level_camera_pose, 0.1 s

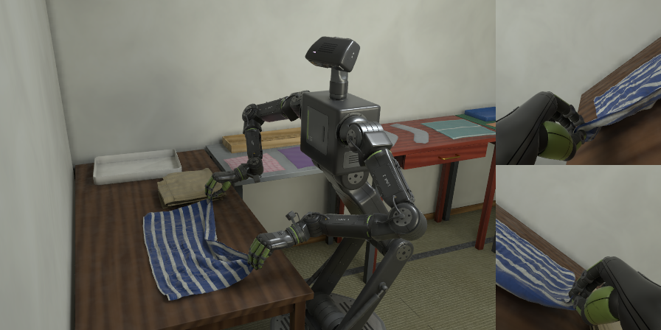R -159 823 1719, -54 82 -20, -77 -58 -27, 0, tips 15 48 120, 22 54 125, 4 54 125, -12 50 122, -28 51 110. L 11 824 1240, -53 83 -21, 77 56 30, 0, tips 17 -47 121, 22 -58 126, 4 -51 124, -13 -50 122, -28 -52 109. Base. Camera 899, 0 37 93, 100 1 0
R460706680446582480423442473000t500500500i500500500m500500500r500500500l500500500 L503706560447583479577556530000t500500500i500500500m500500500r500500500l500500500 B500500500

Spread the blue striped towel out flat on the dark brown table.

R465709681445581480424441473000t503517491i498486494m501493496r500501500 L508709562447582479576557530000t502482491i498518493m501503498l500499500
